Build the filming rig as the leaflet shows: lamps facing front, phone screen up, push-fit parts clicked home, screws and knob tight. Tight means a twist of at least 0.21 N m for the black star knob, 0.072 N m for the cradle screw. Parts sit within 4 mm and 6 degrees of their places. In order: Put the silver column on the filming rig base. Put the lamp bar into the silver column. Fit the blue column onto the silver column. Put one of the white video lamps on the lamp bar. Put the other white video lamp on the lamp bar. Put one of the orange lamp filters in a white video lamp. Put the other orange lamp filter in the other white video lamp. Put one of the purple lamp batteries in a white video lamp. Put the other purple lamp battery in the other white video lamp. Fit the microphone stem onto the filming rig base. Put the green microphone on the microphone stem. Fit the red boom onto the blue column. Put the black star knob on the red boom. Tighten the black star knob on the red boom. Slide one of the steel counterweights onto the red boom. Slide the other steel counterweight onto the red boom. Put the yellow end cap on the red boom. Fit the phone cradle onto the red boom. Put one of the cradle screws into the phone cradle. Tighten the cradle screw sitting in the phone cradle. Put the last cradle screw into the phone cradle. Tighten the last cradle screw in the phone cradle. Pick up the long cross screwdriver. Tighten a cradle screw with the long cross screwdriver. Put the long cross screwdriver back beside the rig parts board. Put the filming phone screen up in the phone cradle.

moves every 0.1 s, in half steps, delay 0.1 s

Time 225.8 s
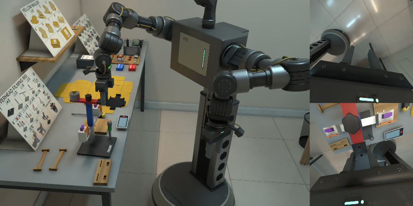C530 R450683562500600500512500599042e459597622 L563688479500600500421500439042e622603481

hold
hold
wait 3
R500490500
R498480501
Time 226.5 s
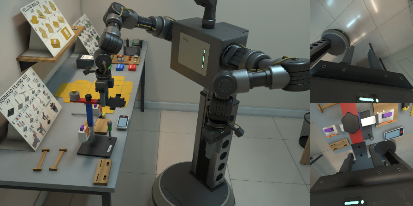C530 R450683562500600500512500599049e460597622 L563688479500600500421500439042e622603481

R498468507500496503500
R499464517501490504469
R497474540501478510500
R494494561501464513500e479464558
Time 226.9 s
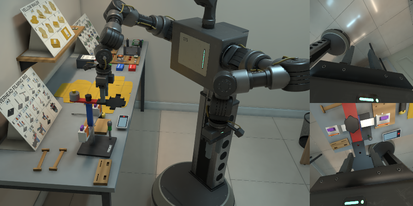C530 R450677565497600500505500600045e460592625 L563688479500600500421500439042e622603481

R491512587499450520500
R490524601497438524500
R490538610492430528500
R488552608488428526500
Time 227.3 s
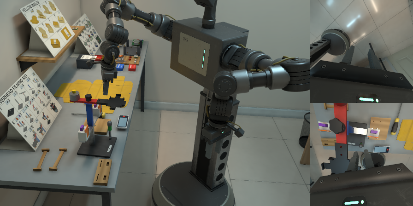C530 R448681583482598494467500594018e452587642 L563688479500600500421500439042e622603481

R489574600487428525500
R486592584484430522500
R477606559482430519500e438612620
R466610537478428517500e443642642
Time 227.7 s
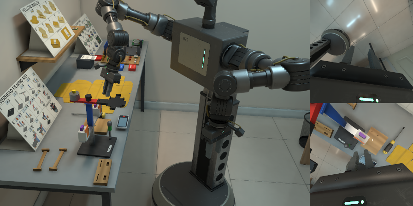C530 R445697599476593473427501568018e441600665 L563688479500600500421500439042e622603481

R456610520476428515500e462652642
R450608506475430514500e484638631
R446606496472430511500e499622602 Le500502500
R444602488470430508500e506612571 Le500500500
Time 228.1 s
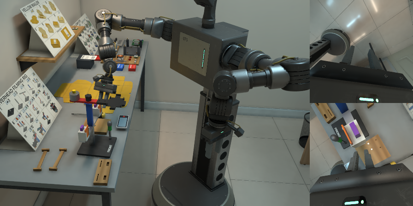C530 R437718601486586450404501528018e436626688 L563688479500600500421500439042e622603481

R447594485470436505500e510602545
R454580487473444502500
R471560488482462500500
R484542485489476499500
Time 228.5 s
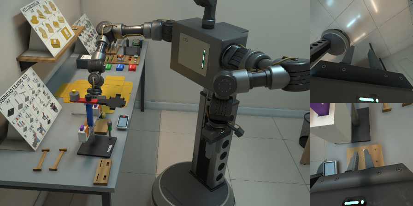C530 R428735599506576435400500491018e437642692 L563688479500600500421500439042e622603481

R497526484494490500500
R499514487
hold
hold
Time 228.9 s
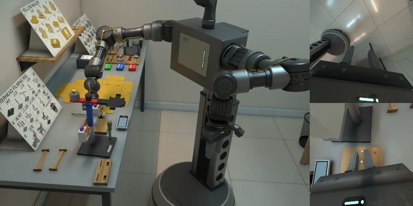C530 R428738597509574434401500486018e437646689 L563688479500600500421500439042e622603481

R500500500
hold
hold
R500502494
R501508492
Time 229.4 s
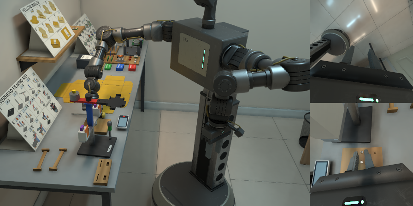C530 R427739597509574434401500486018e437646689 L563688479500600500421500439042e622603481

R501516486
R503520482
R503518482
R502512487
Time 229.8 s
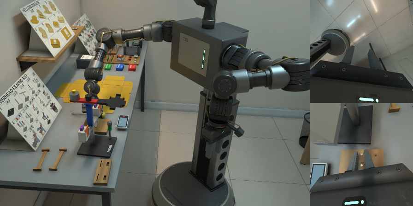C530 R428742593509574434401500486018e437648685 L563688479500600500421500439042e622603481

R500506494
hold
hold
R500500500500500500482
hold
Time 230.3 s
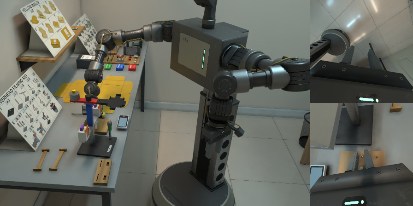C530 R428743593509574434401500486018e437649684 L563688479500600500421500439042e622603481

hold
hold
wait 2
R500490500
R500478500
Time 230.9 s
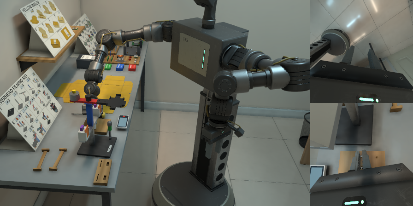C530 R428743593509574434401500486008e437649684 L563688479500600500421500439042e622603481

R495454497
R489434494
R481410487
R479392481
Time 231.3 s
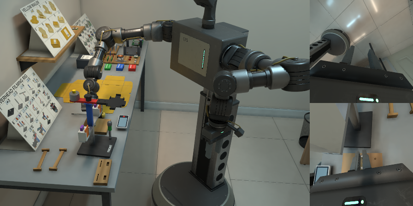C530 R427733592509574434401500487008e436642686 L563688479500600500421500439042e622603481

R478376474
R488370471e496420495 Le500498500
R507370462e499420487
R529376454e501422483
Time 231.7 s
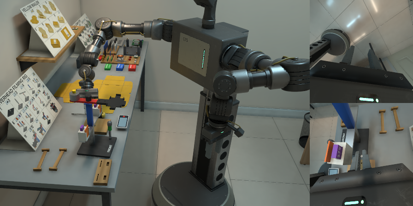C530 R423710587509574434401500486008e435627686 L563688479500600500421500439042e622603481

R549384447
R563392445
R575402446
R577408446
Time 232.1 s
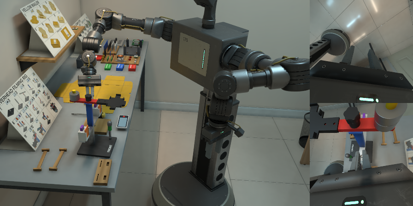C530 R433688577509574434401500487008e436615682 L563688479500600500421500439042e622603481

R571420451
R561436457
R545456466
R534474475
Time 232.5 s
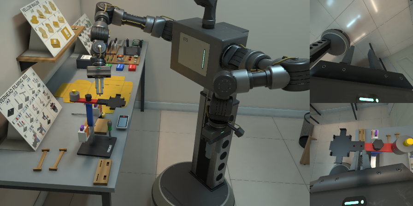C530 R446673568509574434401500486008e438607674 L563688479500600500421500439042e622603481

R519496486
R509510495
R502512499
R500506500
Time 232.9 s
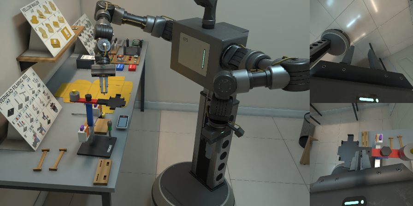C530 R450672565509574434401500486008e438607672 L563688479500600500421500439042e622603481

hold
hold
hold
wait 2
R495502494
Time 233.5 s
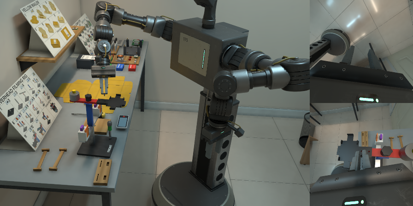C530 R450673565509574434401500486008e438607672 L563688479500600500421500439042e622603481

R487504488
R479506479e501498480
R473508475
R477510480
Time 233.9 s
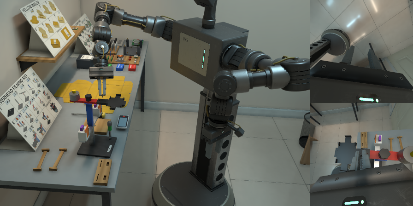C530 R446674562509574434401500486008e438607669 L563688479500600500421500439042e622603481

R488514489
R495512497
R497510500
R500508500
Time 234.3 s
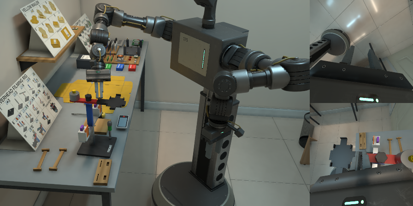C530 R444676560509574434401500486008e438609667 L563688479500600500421500439042e622603481

R500508500
hold
hold
R501500502
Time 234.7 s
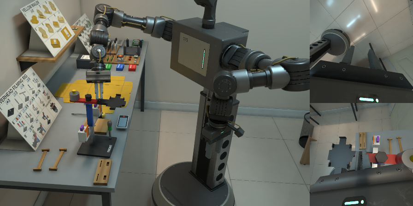C530 R444677560509574434401500486008e438609667 L563688479500600500421500439042e622603481

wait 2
R500504500
R500506500
hold
R502500499498500501510
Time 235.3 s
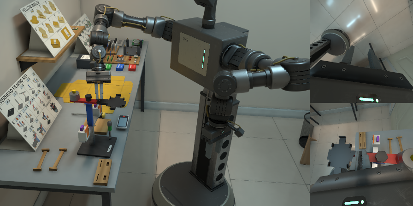C530 R444678560509574434401500486008e438610667 L563688479500600500421500439042e622603481

hold
hold
R500500500
R498500501503500500500
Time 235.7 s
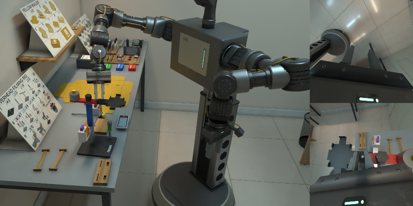C530 R445678560509574433401499486018e438610667 L563688479500600500421500439042e622603481

R498502501508500501500
R498502501518500503500
R501504502534500505500
R501504502548500506500
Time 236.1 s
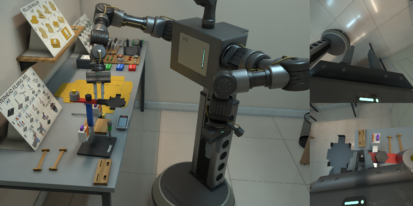C530 R444679561508581442401500486018e439605661 L563688479500600500421500439042e622603481

R501504502556500507500
R500504506560500508500
R498502507559500510500
R499500508556500510500
